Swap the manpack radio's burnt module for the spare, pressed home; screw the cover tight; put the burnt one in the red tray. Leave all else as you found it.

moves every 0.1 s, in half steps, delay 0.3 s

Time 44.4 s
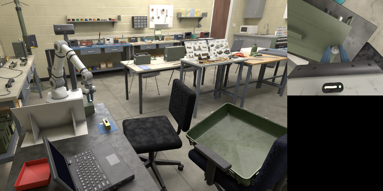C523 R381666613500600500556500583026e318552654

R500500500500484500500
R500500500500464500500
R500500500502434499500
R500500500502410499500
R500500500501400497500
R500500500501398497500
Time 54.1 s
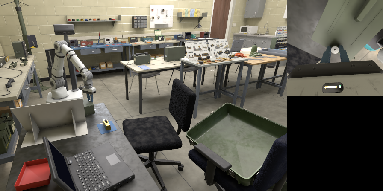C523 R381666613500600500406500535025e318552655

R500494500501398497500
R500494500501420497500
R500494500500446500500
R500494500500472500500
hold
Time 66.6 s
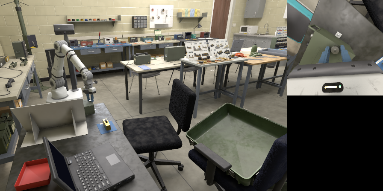C523 R381666613500600500586500449032e318552654

R498498501500608500500
R500498500500592500500
R500500500498566501500
R500500500500538500500
R501500502500516500500
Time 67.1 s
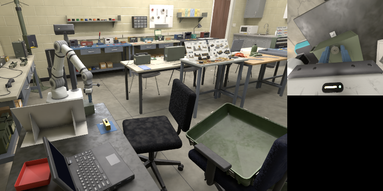C523 R381666613500600500506500400032e318552654

hold
R500500500
R500500500500500500500
hold
hold
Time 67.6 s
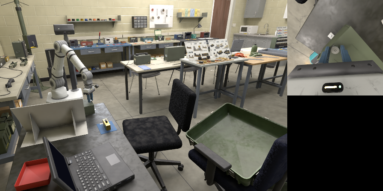C523 R381666613500600500473500404032e318552655

R500500500500500500468
hold
hold
hold
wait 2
R500496500500490500500
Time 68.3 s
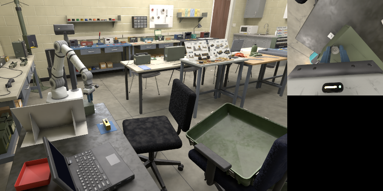C523 R381666613500600500472500404025e318552655

R500492500500476500500
R500492500500450500500
R500490500500420500500
R500490500502400499500
R500490500502394499500
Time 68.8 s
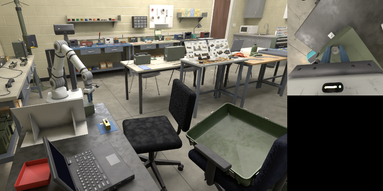C523 R381666613500600500484500401025e318552655

R500492500502392499500
R500492500502392499500
R500492500502392499500
R500492500502392499500
R500492500501392497500
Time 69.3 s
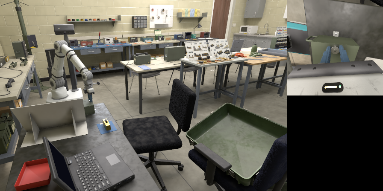C523 R381666613500600500568500427025e318552655

R500492500501392497500
R500492500500392500500
R500492500500392500500
R500492500500392500500
R500492500502392499500
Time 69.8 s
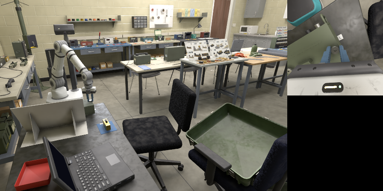C523 R381666613500600500599500515025e317552655

R500492500502392499500
R500492500501394497500
R500492500501394497500
R500492500501392497500
R500492500500392500500
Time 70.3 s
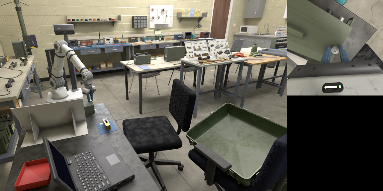C523 R381666613499600500543500590025e318552655

R500492500500392500500
R500492500502392499500
R500492500501392497500
R500492500501392497500
R501494502502392499500
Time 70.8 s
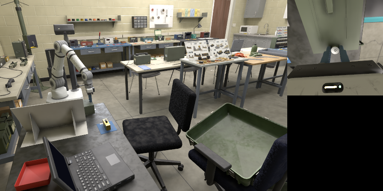C523 R381666613500600500449500586025e318552655

R501494502500392500500
R501494502500392500500
R501494502502392499500
R500494500502392499500
R500494500502408499500
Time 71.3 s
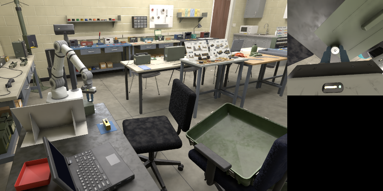C523 R381666613500600500400500506025e318552655

R500494500502434499500
R500494500500460500500
R500494500499482498500
hold
hold
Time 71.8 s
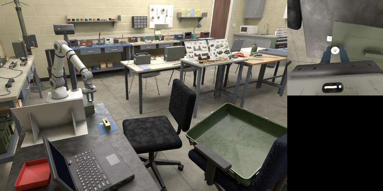C523 R381665613499600500425500434025e318552655

R500494500500500500515
R500494500500500500507
hold
hold
R498500501500504500500
R498504501500516500500
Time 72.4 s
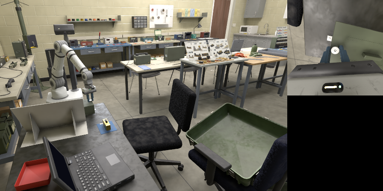C523 R381665613500600500428500431031e318552655

R499506503500536500500
R501506502500566500500
R500502500500592500500
R498500501500604500500
R498498501501608502500
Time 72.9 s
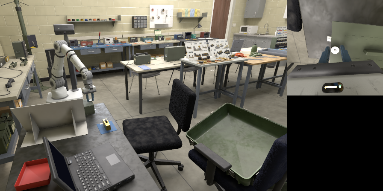C523 R381665613500600500416500445032e317552655

R500498500501608502500
R500500500498608501500
R500500500498608501500
R500498500500608500500
R500500500501608502500
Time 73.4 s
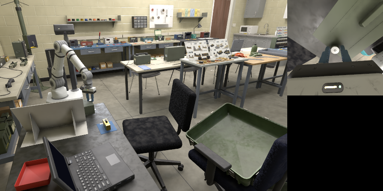C523 R381665613500600500407500536032e318552655

R500500500501606502500
R500500500498606501500
R500498500498608501500
R500498500500608500500
R500500500500608500500
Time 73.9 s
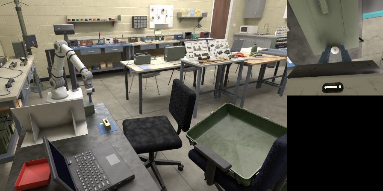C523 R381666613500600500477500597032e318552654

R500500500500608500500
R501500502500608500500
R500500500501608502500
R500500500499608503500
R500500500498608501500
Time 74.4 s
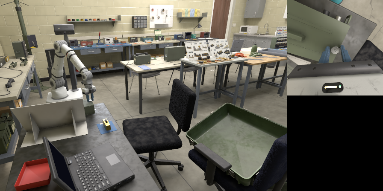C523 R381665613500600500568500573032e317552655

R500498500498606501500
R500498500500606500500
R500500500500608500500
R498500501500608500500
R500500500498608501500
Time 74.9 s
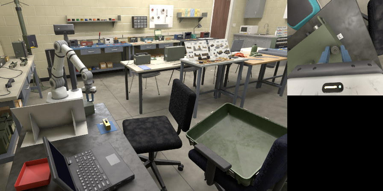C523 R381665613500600500599500486032e318552655

R500500500498608501500
R500500500500608500500
R500498500500608500500
R500498500498602501500
R500500500498580501500
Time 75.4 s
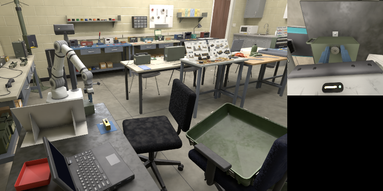C523 R381666613500600500543500410032e318552655

R500500500500554500500
R500500500500528500500
hold
hold
hold
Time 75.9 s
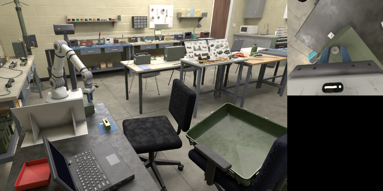C523 R381666613500600500474500404032e318552655

R500500500500498500468
hold
R500500500500500500500
hold
R500498500500492500500
R500494500500476500500
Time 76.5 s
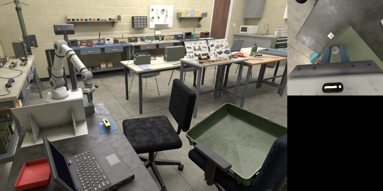C523 R381666613500600500473500404025e318552655

R500492500500450500500
R500492500502420499500
R500492500502400499500
R500492500502392499500
R500492500502392499500
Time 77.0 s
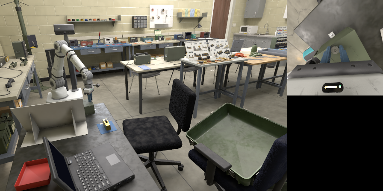C523 R381666613500600500498500400025e317552655

R500492500502392499500
R500492500502392499500
R500492500502392499500
R500492500502392499500
R500492500502392499500
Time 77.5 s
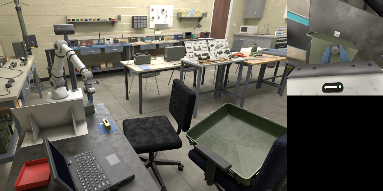C523 R381665613500600500581500442025e318552655

R500492500501392497500
R500492500499394498500
R500492500500394500500
R500492500500392500500
R500492500502392499500
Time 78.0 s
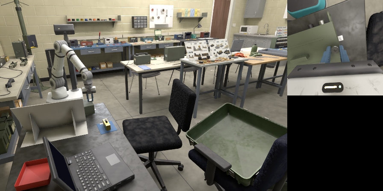C523 R381665613500600500594500534025e317552655

R500492500502392499500
R500494500501392497500
R500494500499392498500
R500494500501392497500
R500494500502392499500
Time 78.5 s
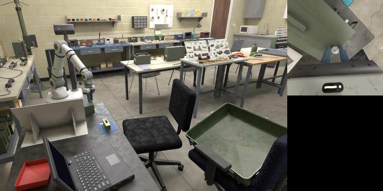C523 R381665613499600500525500597025e318552655

R500494500500392500500
R500494500500392500500
R500494500502392499500
R500494500502392499500
R500494500502392499500
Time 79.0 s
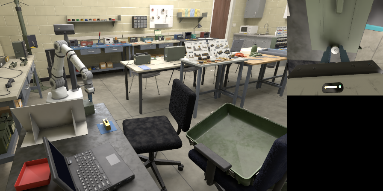C523 R381665613500600500434500575025e317552655

R500494500502392499500
R500494500502392499500
R500494500501392497500
R498500501499408498500
R498502501500434500500
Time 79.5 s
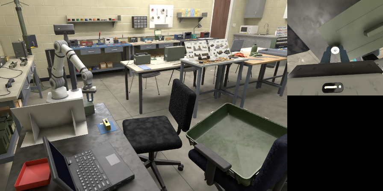C523 R381665613500600500401500487025e318552655

R501500502500460500500
hold
R498500501500496500500
R498500501
hold
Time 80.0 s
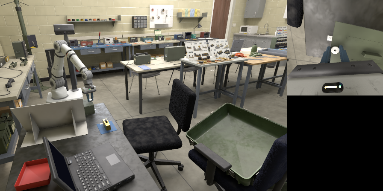C523 R381665613500600500427500431025e317552655

R500488500500510500500
R497472499500528500500
R486468492500552500500
R469480486500574500500
R459494481501586502500
R456500478501592502500
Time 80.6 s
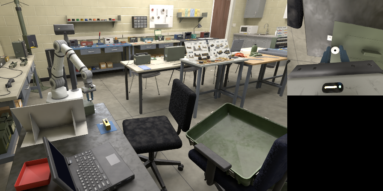C523 R381662613500600500422500438025e316551656

R463510482499592503500
R477522489498588501500
R490530495498570501500
R497530497500546500500
R500520500500522500500
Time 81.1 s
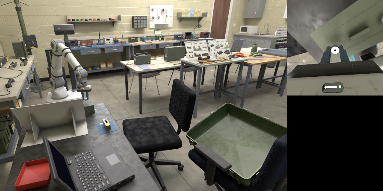C523 R371660608500600500400500508025e310549656

R500508500500508500500
hold
hold
hold
R500502500500500500514
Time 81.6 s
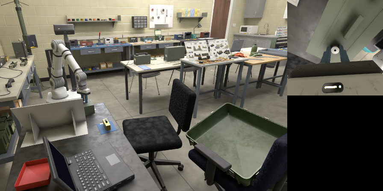C523 R370666608500600500410500544025e312550654

R500502500500500500511
hold
hold
hold
hold
R498484501500506500500
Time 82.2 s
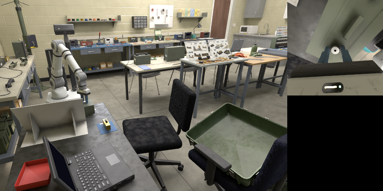C523 R370667608500600500410500544036e312550653

R498458501500518500500
R479450491500540500500
R445464471500568500500
R422492463500578500500
R425518464501570502500
R448534475499548503500
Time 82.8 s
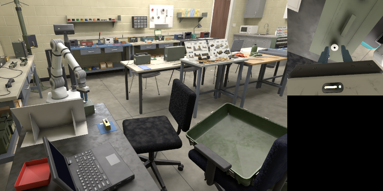C523 R368660607500600500418500557036e309549656

R474540488499524503500
R493528498
R500514500500500500500
hold
hold
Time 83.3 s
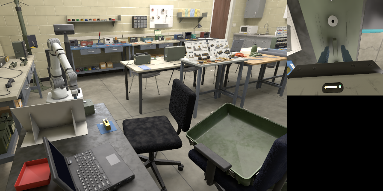C523 R353664600500600500456500590036e304548654

R500500500500500500464
hold
hold
hold
hold
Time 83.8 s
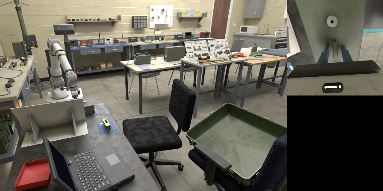C523 R353666600500600500456500590035e305548653

hold
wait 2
R500482500
R500464500
R497444499
R490438495
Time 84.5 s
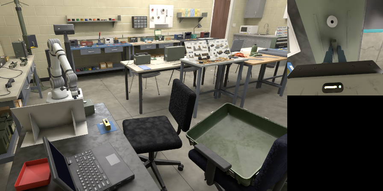C523 R353666600500600500456500590014e304548653

R453454477
R414478457
R388498446
R385502444
R384506445
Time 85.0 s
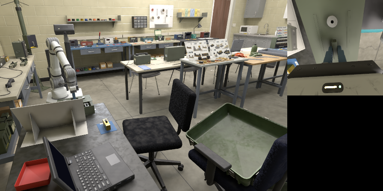C523 R350655598500600500456500590014e299546658

R383506443
R383506443
R385506442
R385506442
R385508442
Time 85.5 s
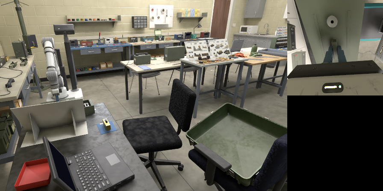C523 R320656583500600500456500590014e290545655

R395528447500500500500
R411554456
R447586473
R479602491
R498588501
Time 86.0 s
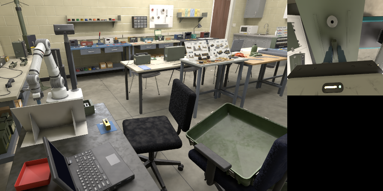C523 R290660569500600500456500590014e283548645

R501560502
R501540502
R500530500
R500516500
hold
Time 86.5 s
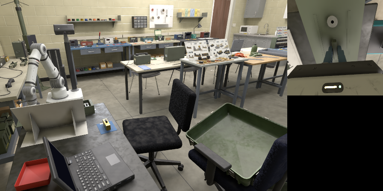C523 R283681565500600500456500590014e281555629

hold
hold
R500500500500500500516
hold
hold
hold
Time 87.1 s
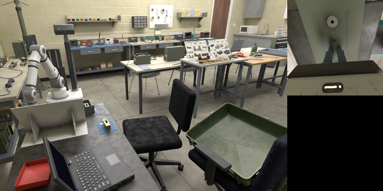C523 R283686565500600500456500590014e281557626

hold
hold
R500488500
R500464500
R501436502500510500500
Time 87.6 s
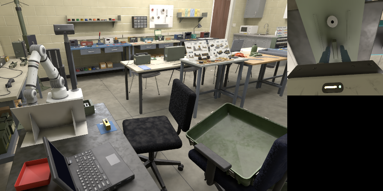C523 R283686565500600500456500590030e281557626

R500412500500530500500
R508400504500548500500
R521394511500562500500
R547412523501566502500
R578444537501566502500
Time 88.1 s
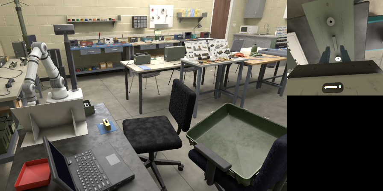C523 R283671565500600500469500595030e281552634

R599478549501564502500
R607494554500560500500
R607500554502558499500
R607500554502558499500
R607500554500558500500
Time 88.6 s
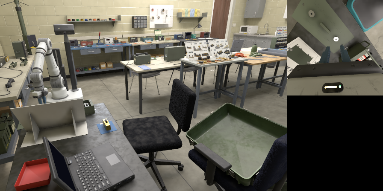C523 R301655574499600499526501596030e285546650

R609502553499558498500
R609502551499556498500
R609502551500556500500
R593508544502548499500
R565524531501534497500
